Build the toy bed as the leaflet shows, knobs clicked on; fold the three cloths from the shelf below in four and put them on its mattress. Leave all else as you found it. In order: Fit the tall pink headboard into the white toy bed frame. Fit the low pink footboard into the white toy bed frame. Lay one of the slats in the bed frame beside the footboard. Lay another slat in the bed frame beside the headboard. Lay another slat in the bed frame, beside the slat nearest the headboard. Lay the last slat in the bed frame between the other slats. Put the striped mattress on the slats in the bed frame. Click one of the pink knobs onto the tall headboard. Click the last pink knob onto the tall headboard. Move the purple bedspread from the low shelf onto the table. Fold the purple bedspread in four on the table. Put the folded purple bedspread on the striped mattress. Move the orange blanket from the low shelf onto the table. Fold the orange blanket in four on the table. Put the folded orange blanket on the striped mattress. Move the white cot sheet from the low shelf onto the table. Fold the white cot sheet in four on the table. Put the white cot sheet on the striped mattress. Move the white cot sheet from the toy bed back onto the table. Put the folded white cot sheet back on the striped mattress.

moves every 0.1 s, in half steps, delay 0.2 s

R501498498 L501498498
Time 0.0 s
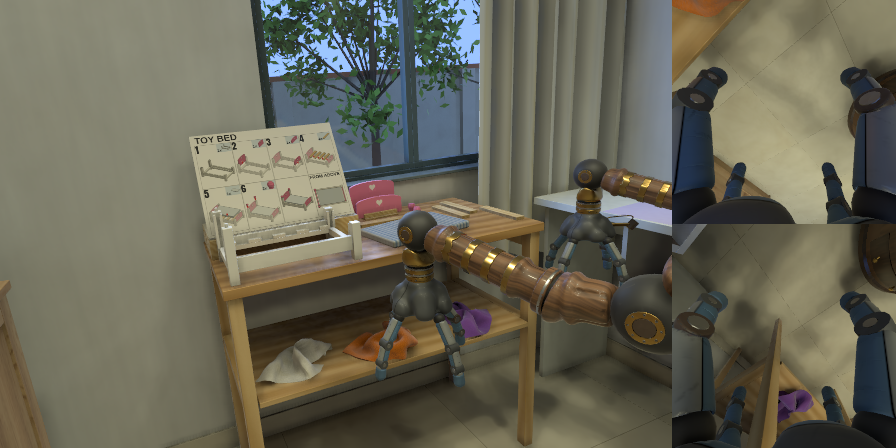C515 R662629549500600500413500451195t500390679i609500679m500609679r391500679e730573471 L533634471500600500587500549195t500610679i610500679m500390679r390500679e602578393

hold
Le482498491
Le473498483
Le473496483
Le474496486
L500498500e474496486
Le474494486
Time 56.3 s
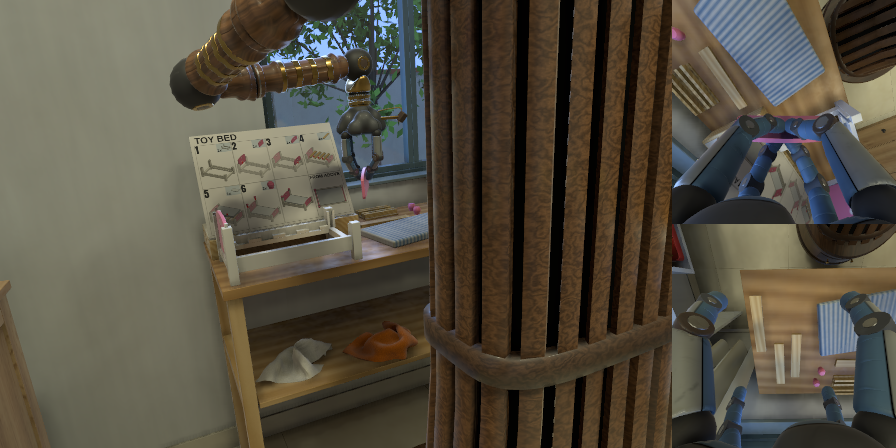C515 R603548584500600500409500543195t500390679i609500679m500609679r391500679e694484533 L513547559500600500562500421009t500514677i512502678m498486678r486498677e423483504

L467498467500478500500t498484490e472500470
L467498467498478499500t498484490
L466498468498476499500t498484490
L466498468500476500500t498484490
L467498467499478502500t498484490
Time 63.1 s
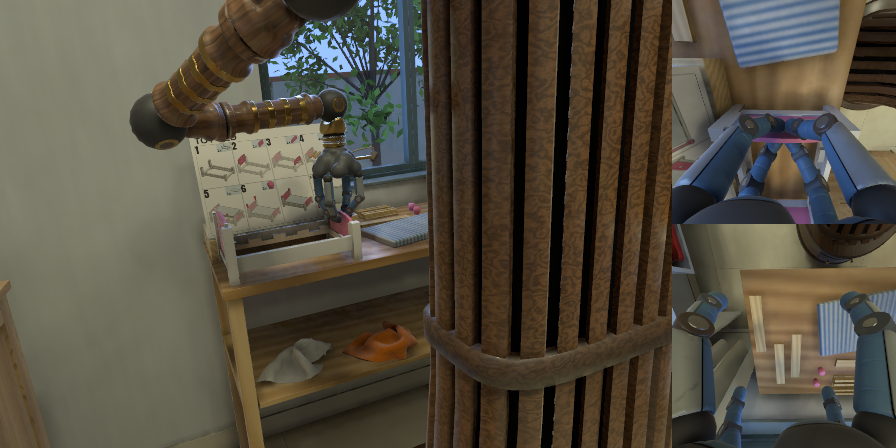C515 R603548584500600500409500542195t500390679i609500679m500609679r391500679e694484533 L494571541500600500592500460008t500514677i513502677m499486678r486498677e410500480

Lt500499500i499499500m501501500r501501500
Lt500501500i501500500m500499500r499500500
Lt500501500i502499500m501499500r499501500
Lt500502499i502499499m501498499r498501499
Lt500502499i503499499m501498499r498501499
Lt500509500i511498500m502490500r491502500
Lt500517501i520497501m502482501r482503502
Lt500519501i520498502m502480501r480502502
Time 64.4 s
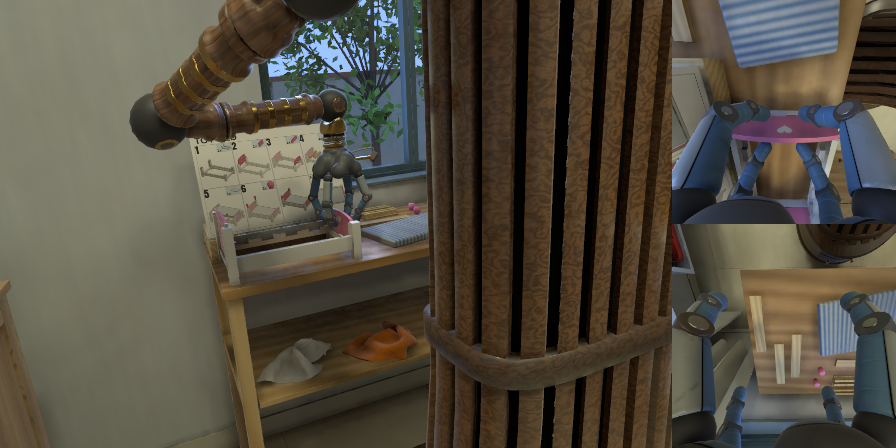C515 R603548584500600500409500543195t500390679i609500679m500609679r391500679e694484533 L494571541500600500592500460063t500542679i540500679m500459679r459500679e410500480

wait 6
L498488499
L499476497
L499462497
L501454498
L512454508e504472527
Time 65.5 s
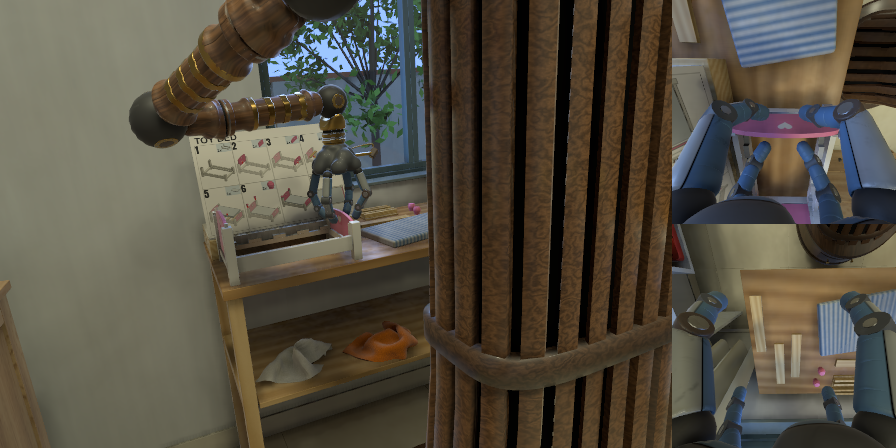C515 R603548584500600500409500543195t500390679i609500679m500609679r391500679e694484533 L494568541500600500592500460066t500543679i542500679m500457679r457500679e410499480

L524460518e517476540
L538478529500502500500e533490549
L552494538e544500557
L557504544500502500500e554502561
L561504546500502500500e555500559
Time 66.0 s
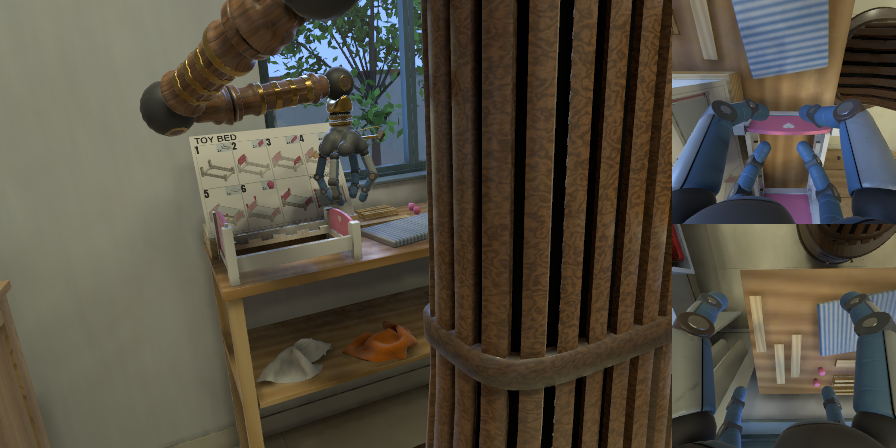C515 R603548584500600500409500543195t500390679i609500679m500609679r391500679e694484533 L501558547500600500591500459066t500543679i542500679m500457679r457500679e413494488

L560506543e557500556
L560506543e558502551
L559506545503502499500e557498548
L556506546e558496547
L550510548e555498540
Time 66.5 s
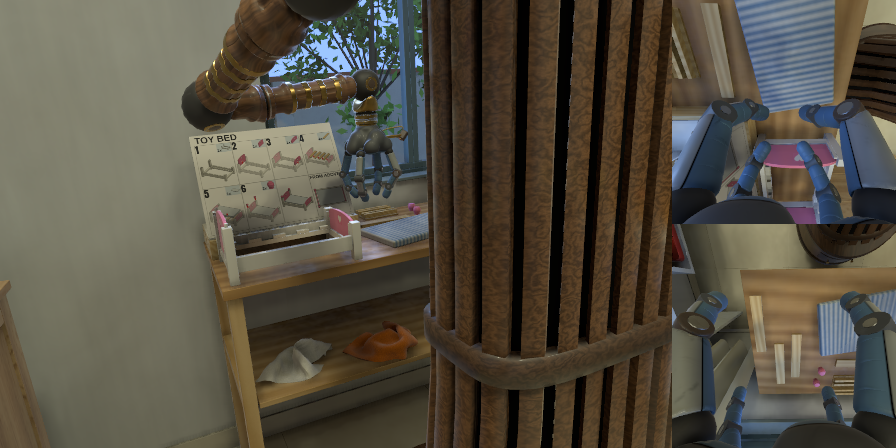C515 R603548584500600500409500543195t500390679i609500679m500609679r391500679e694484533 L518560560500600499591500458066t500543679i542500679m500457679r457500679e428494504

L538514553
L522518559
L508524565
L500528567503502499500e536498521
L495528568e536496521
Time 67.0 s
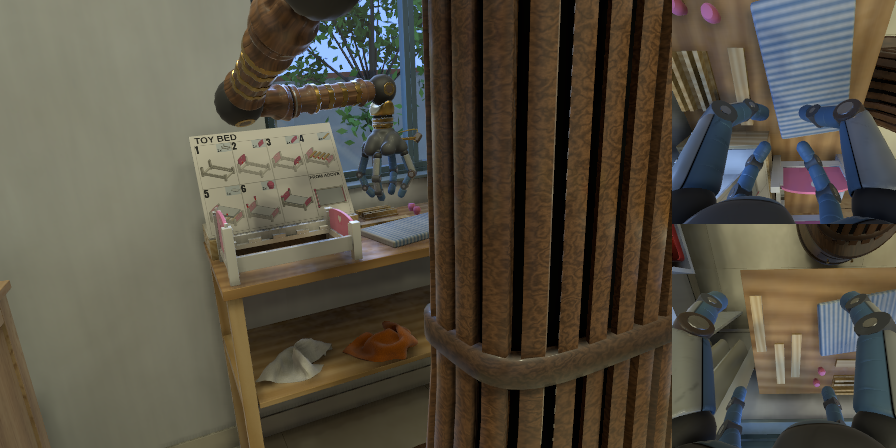C515 R603548584500600500409500543195t500390679i609500679m500609679r391500679e694484533 L529564575500600499590500457066t500543679i542500679m500457679r457500679e443494515

L494528569e541496521
L494532565
L494540551
L495550535
L496552517503500499500
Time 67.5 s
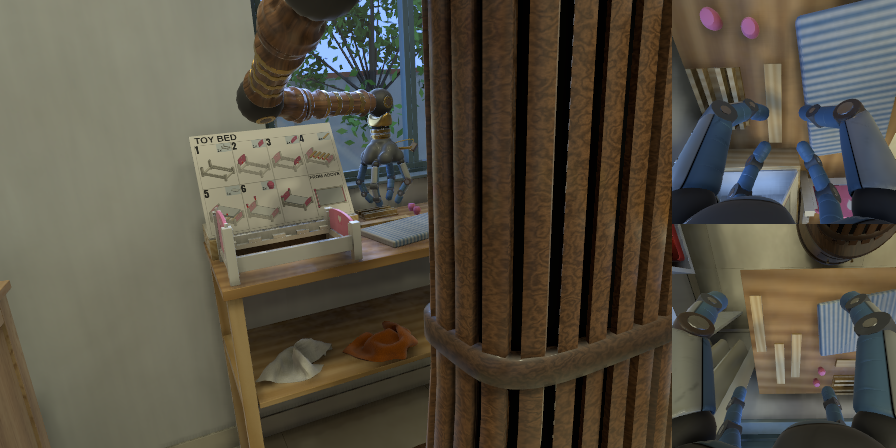C515 R603548584500600500409500543195t500390679i609500679m500609679r391500679e694484533 L529572593500600499590500457066t500543679i542500679m500457679r457500679e454493521

L496550502e515520498
L497540498
L497526498
L498514496
hold
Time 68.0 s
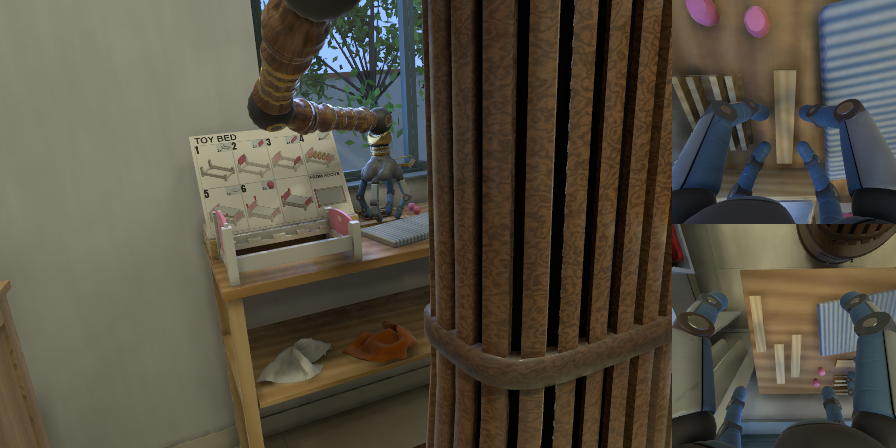C515 R603548584500600500409500543195t500390679i609500679m500609679r391500679e694484533 L528586598500600499590500457066t500543679i542500679m500457679r457500679e460498521

hold
hold
L499500497
L499502497
L499502497
L499502497
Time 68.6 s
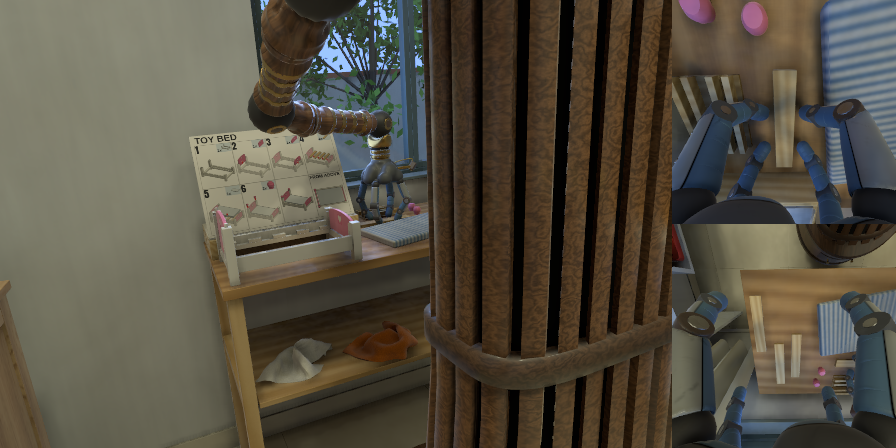C515 R603548584500600500409500543195t500390679i609500679m500609679r391500679e694484533 L528588598500600500590500457066t500543679i542500679m500457679r457500679e460499520

L498504499
L498504499
L499502497
L499504497
L499498497i501500500
hold
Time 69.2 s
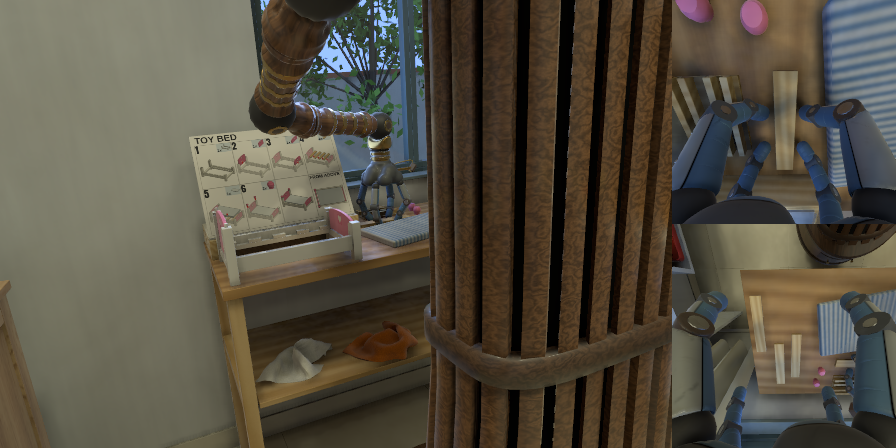C515 R603548584500600500409500543195t500390679i609500679m500609679r391500679e694484533 L528589598500600500590500457066t500542679i542500679m500457679r457500679e460500520

hold
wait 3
L498500496t500496500i497500500m500503500r504500500
L499502494t500494500i495500500m500505500r505500500
Lt500494500r505500500
Lt500494500i495500500m500505500r505500500
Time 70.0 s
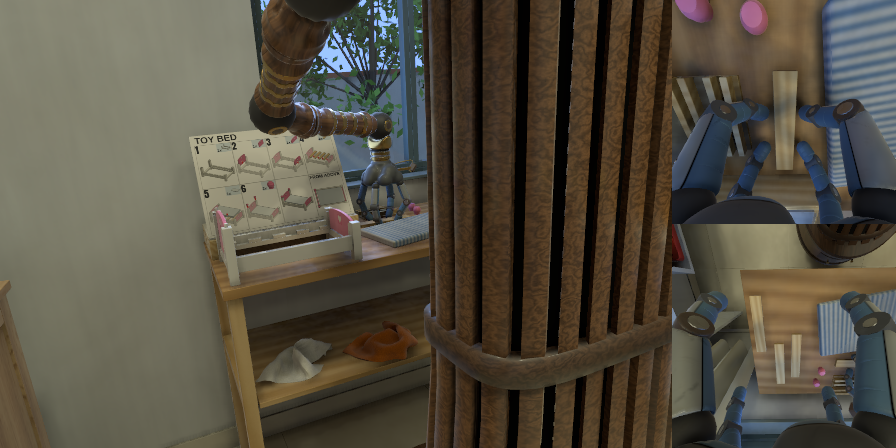C515 R603548584500600500409500543195t500390679i609500679m500609679r391500679e694484533 L528589598500600500590500457064t500541679i542500679m500458679r458500679e460500520

Lt500494500i495500500m500505500r505500500
Lt500494500i495500500m500505500r505500500
Lt500494500i495500500m500505500r505500500
Lt500499500i499500500m500505500r505500500
L497504498m500500499r506500500
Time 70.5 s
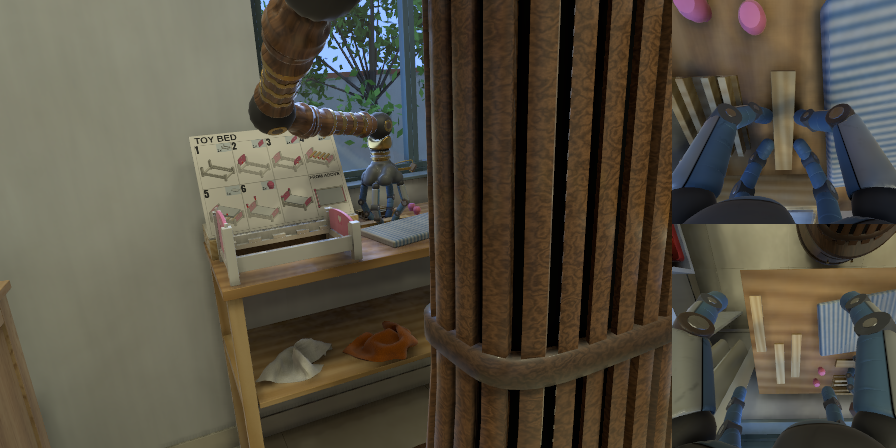C515 R603548584500600500409500543195t500390679i609500679m500609679r391500679e694484533 L528589597500600500590500457049t500533679i535500679m500465679r465500679e460500520

Lt500495498i494500498m500505498r505500498
Lt500489496i487500495m499511495r510499495
Lt500486494i480501492m499518493r516499492
Lt500487494i481502491m498518492
L497498498i483504492m497516493r512497494
L497494498i485506493
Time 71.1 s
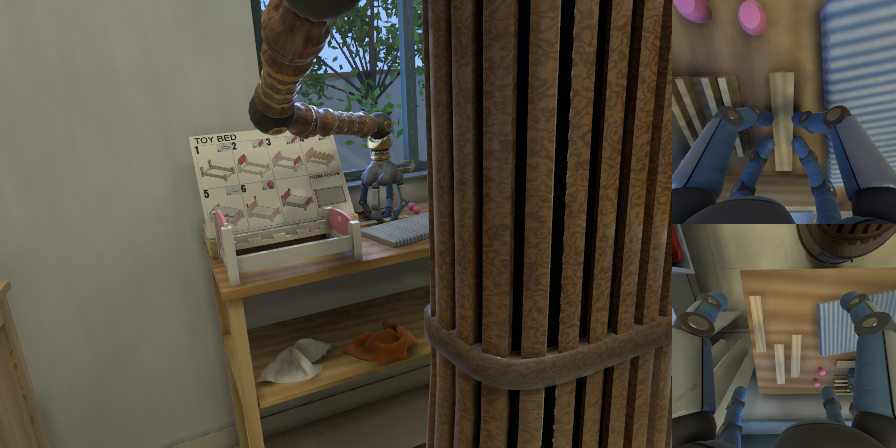C515 R603548584500600500409500543195t500390679i609500679m500609679r391500679e694484533 L528589597500600500590500457040t500529679i531497678m502469678r472502677e460500520

L498490496t500488494i488507495m495512494r509494496
L498486496i488505494m496511494r511496495
L499482497
L499482497
L499486497
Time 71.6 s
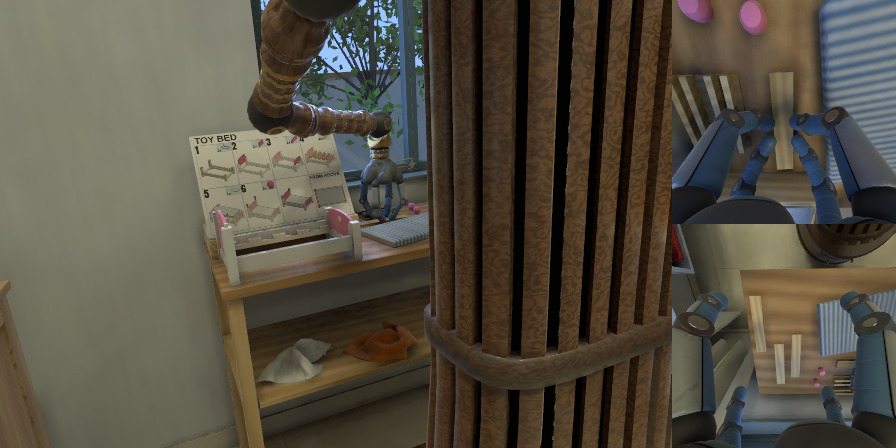C515 R603548584500600500409500542195t500390679i609500679m500609679r391500679e694484533 L528587597500600500590500457030t500524677i526495676m504474676r475504676e459500520

L498488499
hold
hold
hold
L500488496
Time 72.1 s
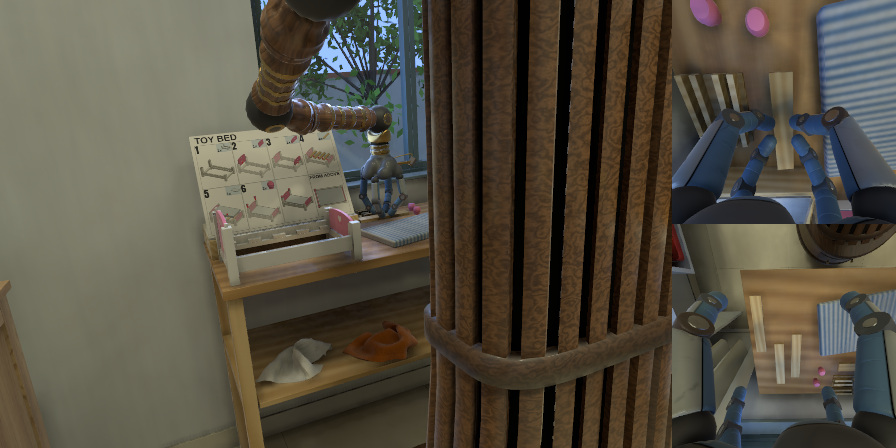C515 R603548584500600500409500543195t500390679i609500679m500609679r391500679e694484533 L528584597500600500590500457030t500524677i526495676m504474676r475504676e459498520

L500478496
L499466494
L501458491e494480506
L500454486500502500500e491478506
L499454483500506500500e488480504
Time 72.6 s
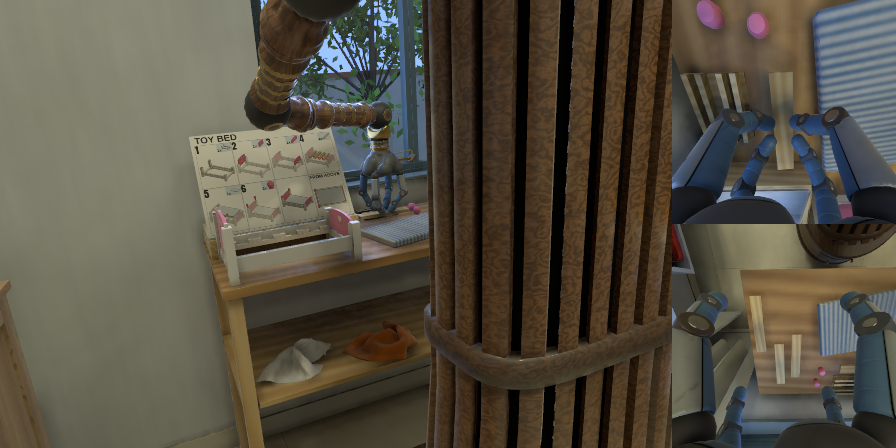C515 R603548584500600500409500543195t500390679i609500679m500609679r391500679e694484533 L528580597500600500590500457030t500524677i526495676m504474676r475504676e458497520

L498464477500514500500
L495474471500520500500
L493482467498522499500
L494486465497522501500
L494486468499522502500
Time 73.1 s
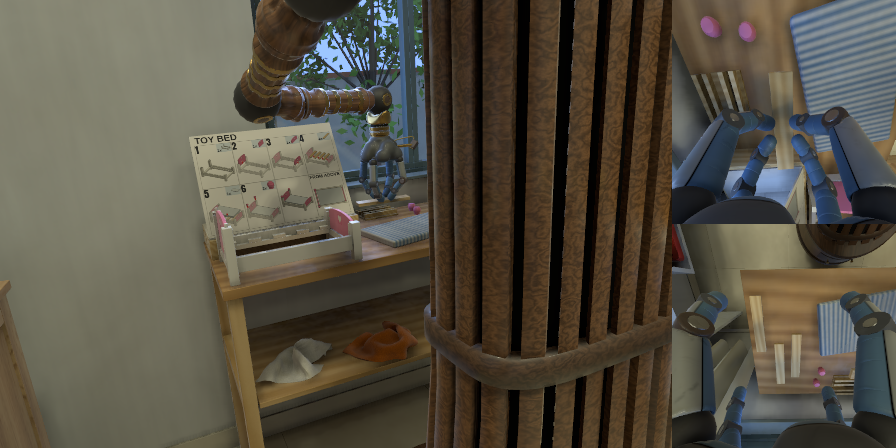C515 R603548584500600500409500543195t500390679i609500679m500609679r391500679e694485533 L528570592500600501585500448030t500524677i526495676m504474676r475504676e452493520

L495484466500524500500
L494484465498524499500e481492493
L494486465498522499500e482486495
L493486467498522499500e484490495
L493484467500522500500
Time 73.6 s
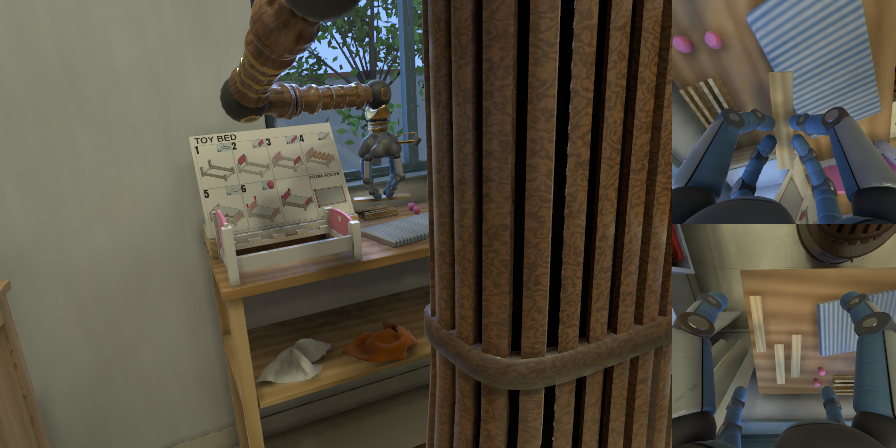C515 R603548584500600500409500543195t500390679i609500679m500609679r391500679e694484533 L527566583500600500572500430030t500524677i526495676m504474676r475504676e445491517

L495484466500522500500
L494486468499522502500
L494486468497522501500
L494486465498524499500
L494484465500524500500
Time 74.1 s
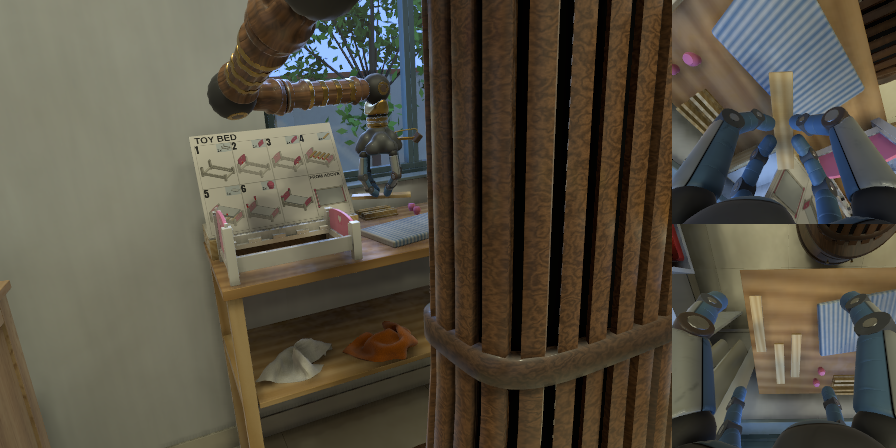C515 R603548584500600500409500543195t500390679i609500679m500609679r391500679e694484533 L525562575500600501555501417030t500524677i526495676m504474676r475504676e440489515

L494484465500522500500e484488495
L493484467498522499500e486486496
L493486467498522499500e486486496
L493486467499522502500e487490494
L488486466500522500500e485494490
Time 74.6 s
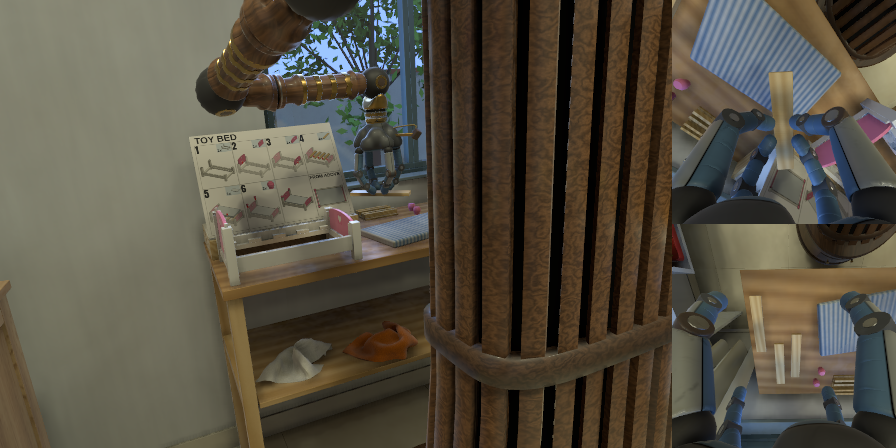C515 R603548584500600500409500543195t500390679i609500679m500609679r391500679e694484533 L524559566500600500535500406030t500524677i526495676m504474676r475504676e434487512

L481488467500522500500
L474490467501522498500
L464492467502522497500
L454494468503522495500
L448496469502522494500e446496451
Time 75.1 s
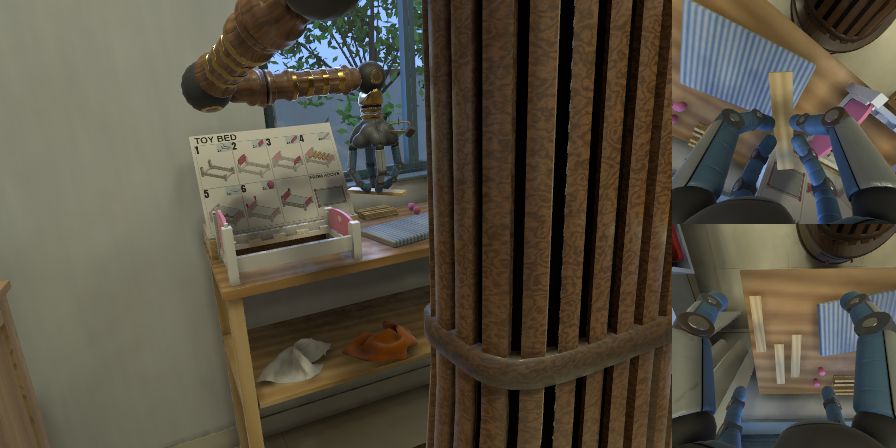C515 R603548584500600500409500543195t500390679i609500679m500609679r391500679e694484533 L520556557500600501514501401030t500524677i526495676m504474676r475504676e427484507

L444498469502522494500e446496447
L441498469503520495500e447496442
L444498469503520495500e448494441
L444498469503522495500
L444498469503522495500
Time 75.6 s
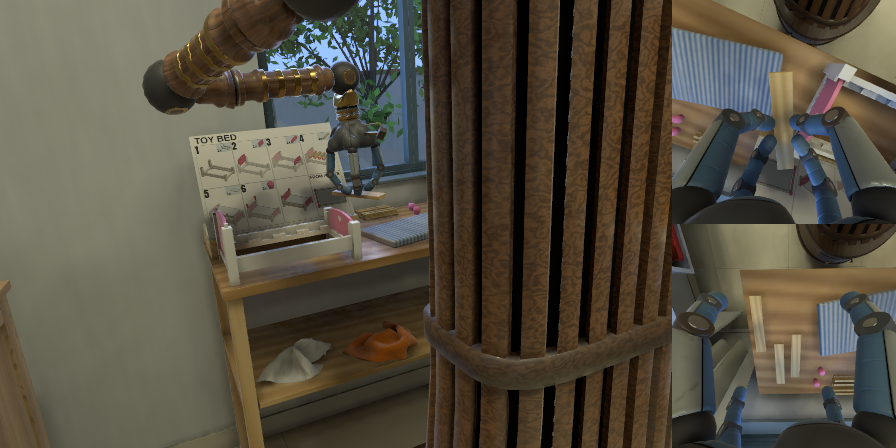C515 R603548584500600500409500542195t500390679i609500679m500609679r391500679e694485533 L506555549506600504493504400030t500524677i526495676m504474676r475505676e412484493

L442496468504522493500
L442498468504522493500
L444500469503520495500e464490434
L449504472503520495500
L459514479503518495500
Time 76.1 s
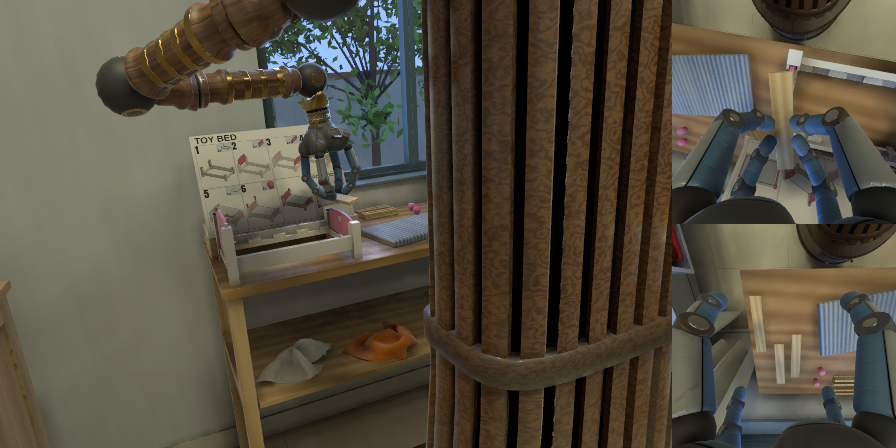C515 R603548584500600500409500542195t500390679i609500679m500609679r391500679e694485533 L490555541513599506473509404030t500524677i526495676m504474676r475505676e399483473

L470528483503512495500
L481542488502506494500
L490550494503502492500
L498550496504500493500
L501544498503498495500
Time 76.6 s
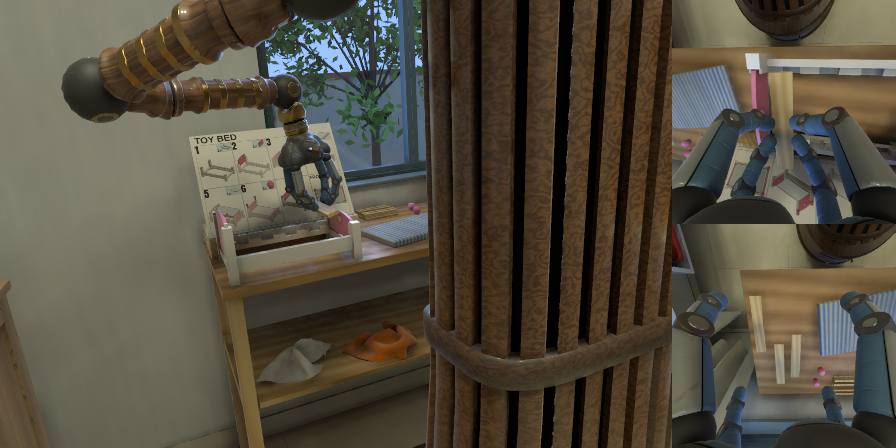C515 R603548584500600500409500543195t500390679i609500679m500609679r391500679e694485533 L481561536519598507460514409030t500524677i526495676m504474676r475505676e393486458

L503532499e504518493
L501522498501500498500e502510497
L499512497e500508496
L499502497e499504497
Le499498502
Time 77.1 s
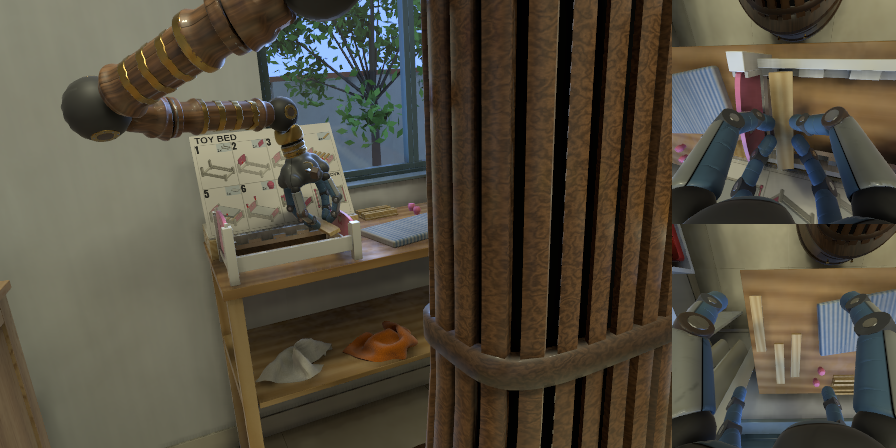C515 R603548584500600500409500543195t500390679i609500679m500609679r391500679e694484533 L481572536524597509461518410030t500524677i526495676m504474676r475505676e394493454

hold
hold
hold
L499500497
L499502497499502502500
L501504498
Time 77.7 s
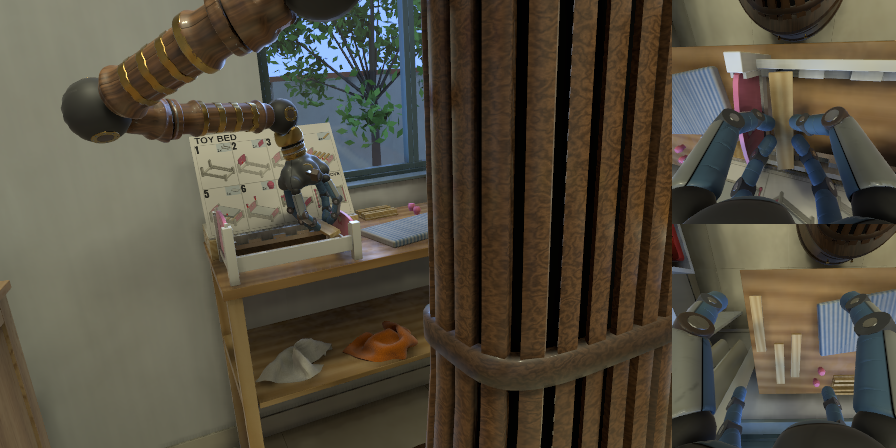C515 R603548584500600500409500543195t500390679i609500679m500609679r391500679e694485533 L481572536524597509461518410030t500524677i526495676m504474676r475505676e394493453

L501504498500504504500
L501504498498504506500
L501504498497504505500
L501504498498502503500
L501504498498502503500
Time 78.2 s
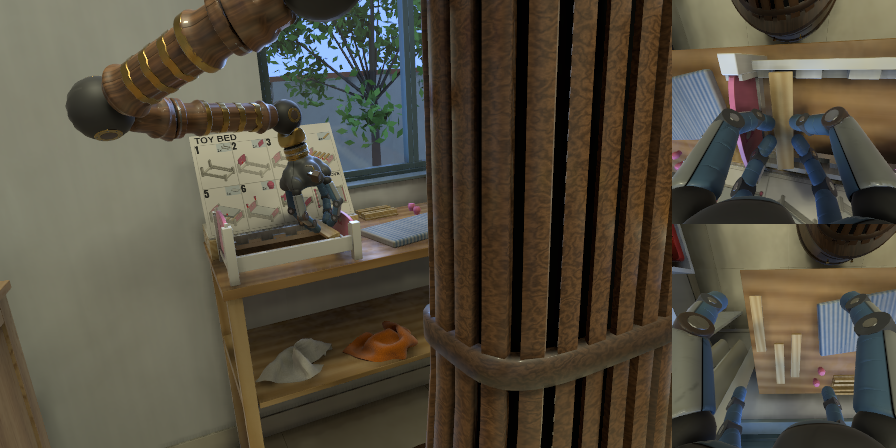C515 R603548584500600500409500543195t500390679i609500679m500609679r391500679e694485533 L481574536520598507458515410030t500524677i526495676m504474676r475505676e395492456

L501504498498502503500
L501502498498502503500
hold
hold
L499500497
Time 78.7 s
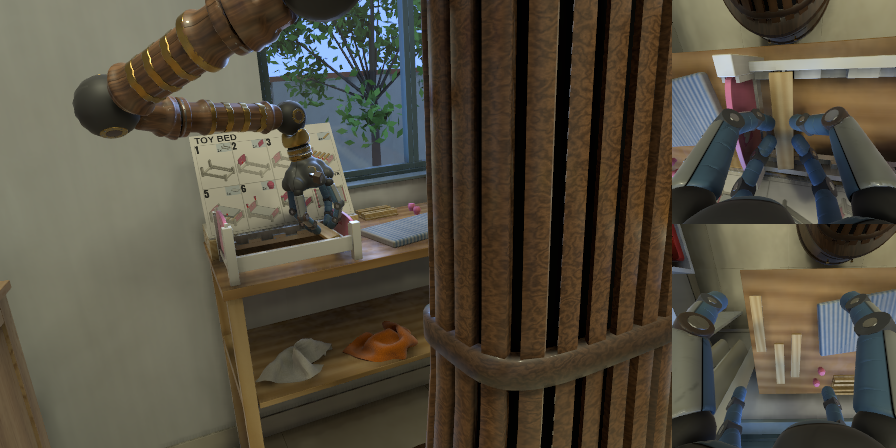C515 R603548584500600500409500543195t500390679i609500679m500609679r391500679e694485533 L481575536518598504456511411030t500524677i526495676m504474676r475505676e396492460

L499502497
L499504497
L498506499
L498506499
L499504497
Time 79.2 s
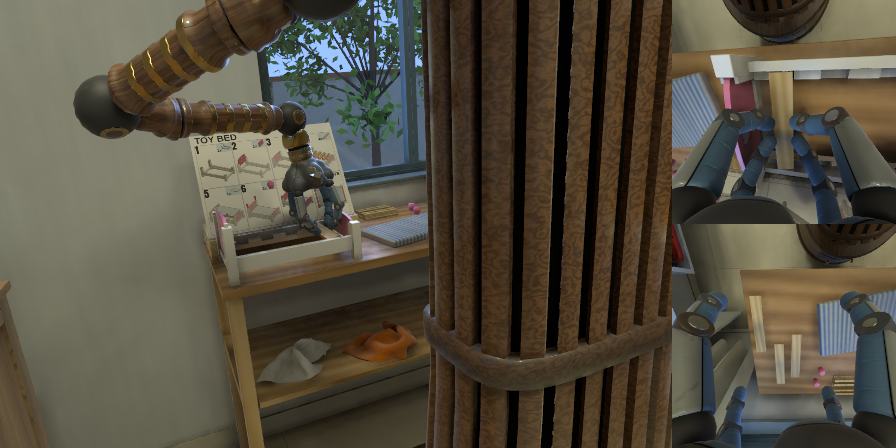C515 R603548584500600500409500543195t500390679i609500679m500609679r391500679e694485533 L481575536518598504456511411030t500524677i526495676m504474676r475505676e396492460

L499504497
L499504497
L499504497
L499504497
L499504497
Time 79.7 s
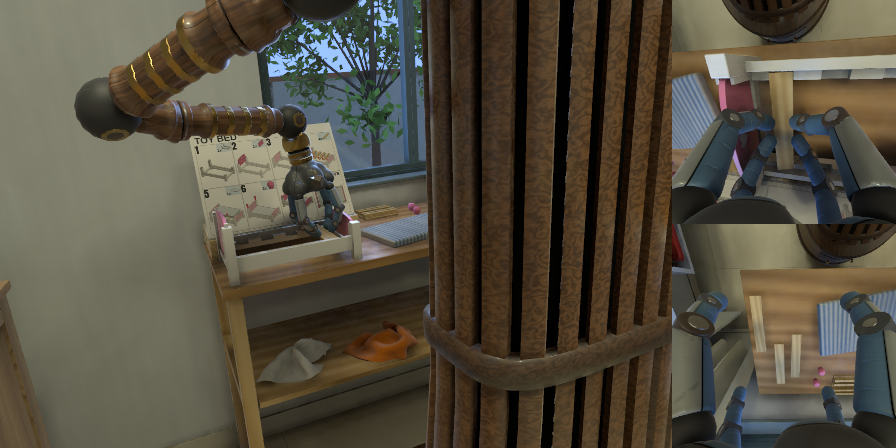C515 R603548584500600500409500543195t500390679i609500679m500609679r391500679e694485533 L481577536518598504456512411030t500524677i526495676m504474676r475504676e396493460

L499498497
hold
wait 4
Li489504494r510496494
L498500499t500495498i491504496m496508497r507496496
Lt500504500i501504499m496498500r498496499
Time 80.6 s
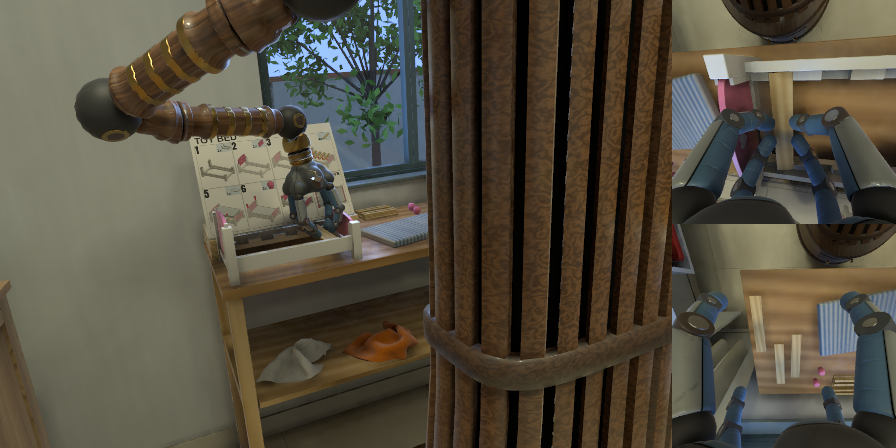C515 R603548584500600500409500543195t500390679i609500679m500609679r391500679e694485533 L481577536518598504456512411030t500524677i526495676m504474676r475505676e396493460

Lt500513502i511504502m496489502r488496502
Lt500515502i514504503m496486503r485496503
Lt500512502i512504503m498488503r487497503
Lt500505500i506502501m500494501r494499501
Lt500501500i502501500
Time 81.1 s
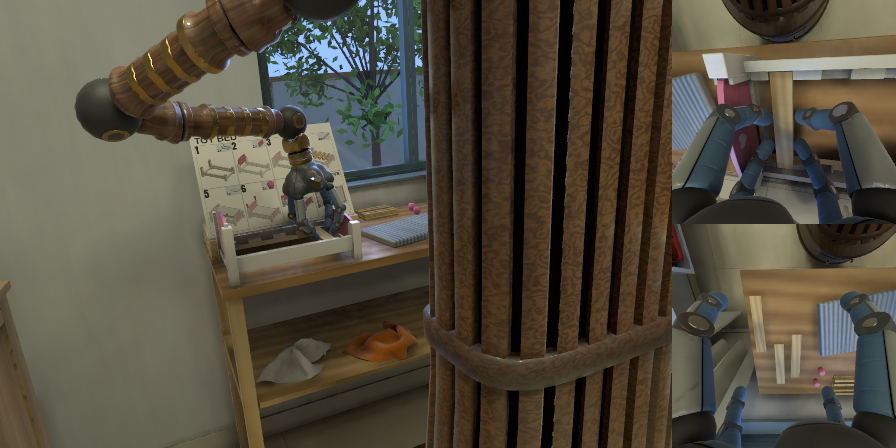C515 R603548584500600500409500543195t500390679i609500679m500609679r391500679e694485533 L481578536518598504456511411054t500537678i537499678m500464678r464501678e396493460

hold
L501498498
hold
hold
L499498497
L499492497m500499501
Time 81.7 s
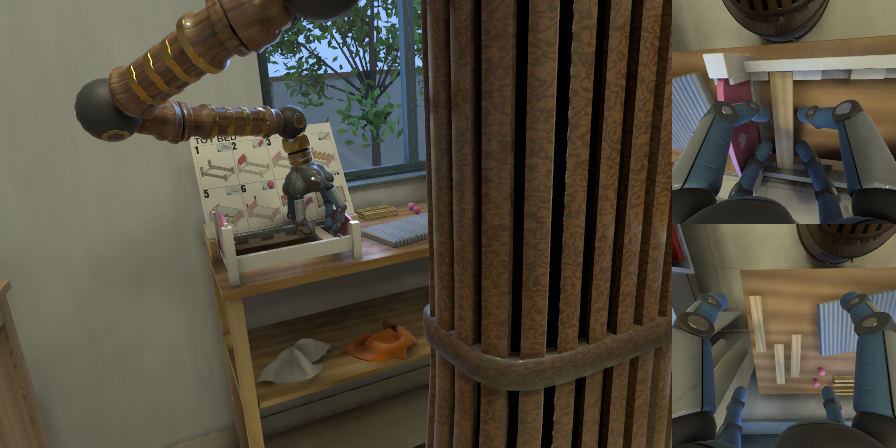C515 R603548584500600500409500543195t500390679i609500679m500609679r391500679e694485533 L481577536518598504456512411060t500540678i540500679m500461678r460500678e396493460

L499484497
L497476498
L495472497
L495470497
L495470497
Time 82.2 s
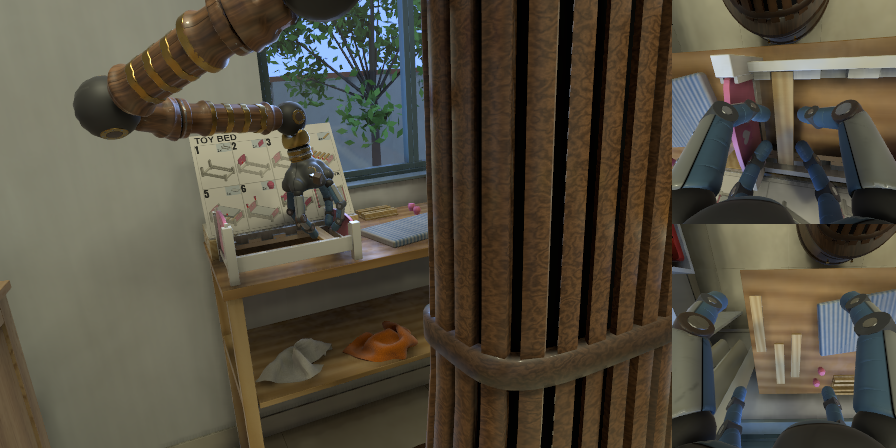C515 R603548584500600500409500543195t500390679i609500679m500609679r391500679e694485533 L481575536518598504456512411061t500540679i540500679m500460679r460500678e396492460

L497474498
L497482498
L499490497
hold
hold
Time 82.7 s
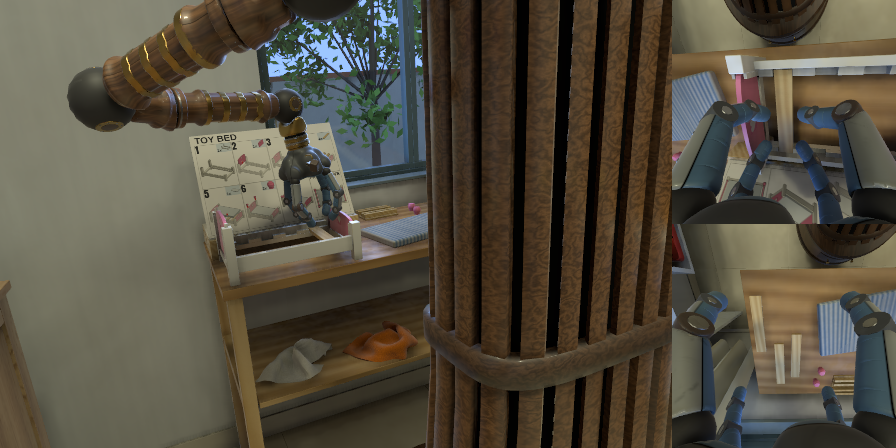C515 R603548584500600500409500543195t500390679i609500679m500609679r391500679e694485533 L480567536517598504456512411061t500540679i540500679m500459679r460500678e394488459

hold
R501500498t500506500i495500500m500495500r505500500 L495490497501500503500
R503502499t500511500i489500500m500489500r511500500 L492480495500500504500
R506506502t500511500i489500500m500489500r511500500 L488470492498500506500
R508508503t500508500i489500500m500489500r511500500 L487462491497498508500e494464513
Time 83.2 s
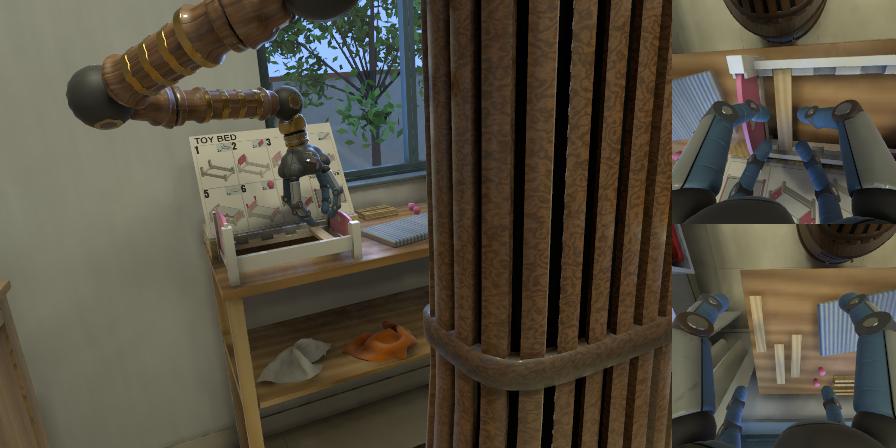C515 R603548584500600500409500542192t500395679i606500679m500606679r394500679e694485533 L479566536516599504456511411061t500540679i540500679m500459679r460500678e394488459

R510510504t500506500i489500500m500489500r511500500 L483450489498498511500e493454515
R511512505t500505500i489500500m500489500r511500500 L478444486497498512500e493450515
R511514505t500506500i489500500m500489500r511500500 L475446484497498512500
R511514505t500507500i489500500m500489500r511500500 L470450483495498511500
R510514504t500508500i489500500m500489500r511500500 L465460480495498511500
